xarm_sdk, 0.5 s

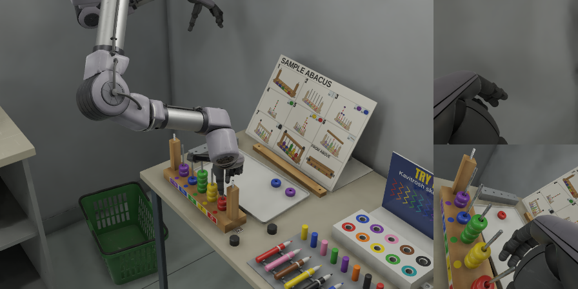R 220 -366 118, 0 0 -100, 49 87 0, 39, tips 15 20 124, 23 73 125, 5 73 126, -12 42 57, -28 39 52. L 425 338 290, 0 0 -100, -100 0 0, 96, tips 15 12 123, 26 -105 124, 5 -106 125, -16 -106 122, -40 -102 103. Base. Camera -230 -1516 1073, 29 78 -55, 93 -36 0
right.set_servo_cartesian([219.6, -365.6, 117.7, -179.8, -0.1, 150.3])
right.set_gripper_position(341)
right.move_thumb(14.6, 19.7, 124.5)
right.move_index(22.9, 73.4, 125.3)
right.move_middle(5.0, 73.1, 125.7)
right.move_ring(-11.6, 41.8, 57.3)
right.move_little(-27.5, 39.2, 51.9)
left.set_servo_cartesian([425.3, 337.5, 290.1, 180.0, 0.0, -90.0])
left.set_gripper_position(850)
left.move_thumb(15.0, 12.0, 123.1)
left.move_index(25.9, -105.4, 124.4)
left.move_middle(5.0, -106.2, 125.3)
left.move_ring(-16.1, -106.3, 121.7)
left.move_little(-39.7, -102.0, 103.2)
base.move(0.0, 0.0, 0.0)

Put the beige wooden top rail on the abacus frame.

right.set_servo_cartesian([270.2, -340.1, 151.3, -181.1, 0.4, 141.2])
right.set_gripper_position(378)
right.move_thumb(14.6, 17.6, 124.4)
right.move_index(23.4, 75.8, 125.2)
right.move_middle(5.0, 75.4, 125.7)
right.move_ring(-11.3, 39.8, 65.8)
right.move_little(-27.3, 37.7, 58.7)
